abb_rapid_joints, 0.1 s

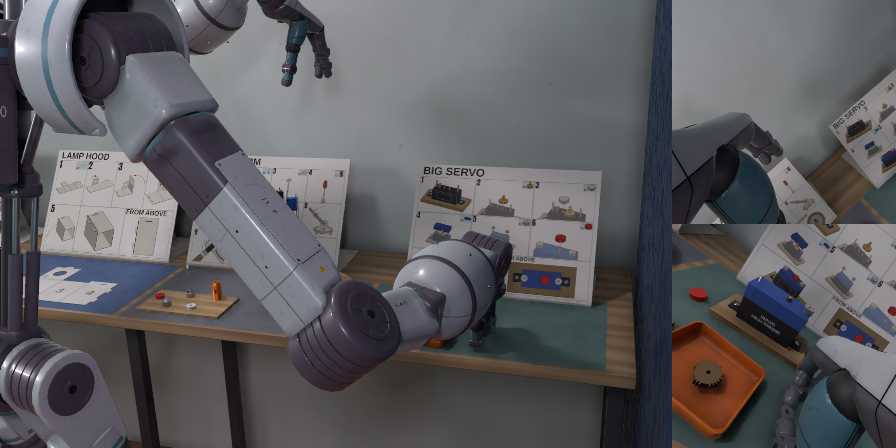R joints 8 42 1 91 52 -53 -16, 583 -508 -1, -1 1 -100, 98 22 -1, 3, tips 25 41 132, 27 74 135, 9 54 88. L joints 85 15 -58 110 43 -113 69, 636 -94 512, 0 0 -100, -100 0 0, 119, tips 21 14 152, 30 -130 154, 6 -130 154. Torso joints 553. Base. Camera -726 -1016 704, 80 51 -31, 52 -85 -5
T_ROB_R: MoveAbsJ [7.7,42.3,0.7,91.1,52.3,-52.8,-15.6], vmax, fine, tool0;
T_ROB_R: g_MoveTo 2.9;
T_ROB_R: Set_thumb [24.6,40.6,132.2];
T_ROB_R: Set_index [27.2,73.9,134.6];
T_ROB_R: Set_middle [8.9,53.7,87.5];
T_ROB_L: MoveAbsJ [85.4,15.1,-57.9,109.5,43.3,-113.5,69.2], vmax, fine, tool0;
T_ROB_L: g_MoveTo 119.0;
T_ROB_L: Set_thumb [21.4,13.5,151.9];
T_ROB_L: Set_index [29.9,-129.6,153.6];
T_ROB_L: Set_middle [5.8,-130.2,154.5];
Set_torso [552.6];
Set_base [0.0,0.0,0.0];

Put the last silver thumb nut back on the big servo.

T_ROB_R: MoveAbsJ [7.3,43.5,1.5,93.4,52.3,-54.5,-14.0], vmax, fine, tool0;
T_ROB_R: g_MoveTo 0.0;
T_ROB_R: Set_thumb [24.9,45.2,130.9];
T_ROB_R: Set_index [27.8,69.7,133.2];
T_ROB_R: Set_middle [8.9,53.6,83.6];
T_ROB_L: MoveAbsJ [85.4,15.1,-57.9,109.6,43.3,-113.5,69.2], vmax, fine, tool0;
Set_base [0.0,-0.1,0.0];
